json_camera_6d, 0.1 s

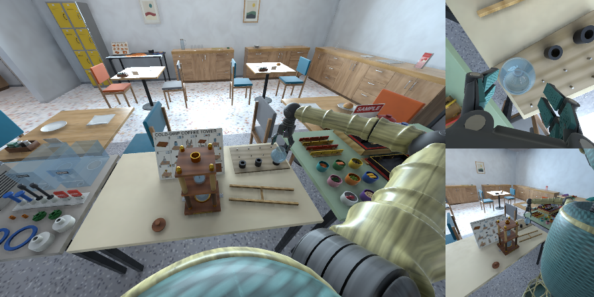R 366 -24 931, 1 75 67, -78 -41 47, 85. Base. Head -27 41. Camera 774, -1 -75 -66
{"arm": {"position": [0.366, -0.024, 0.931], "rotation": [-0.629, 0.521, -0.578, -0.778, -0.414, 0.473], "gripper": 0.085}, "base": [0.000, 0.000, 0.000], "head": [-0.468, 0.714]}

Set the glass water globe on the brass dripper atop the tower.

{"arm": {"position": [0.370, -0.013, 0.939], "rotation": [-0.629, 0.516, -0.581, -0.777, -0.410, 0.477], "gripper": 0.085}, "base": [0.000, 0.000, 0.000], "head": [-0.467, 0.714]}
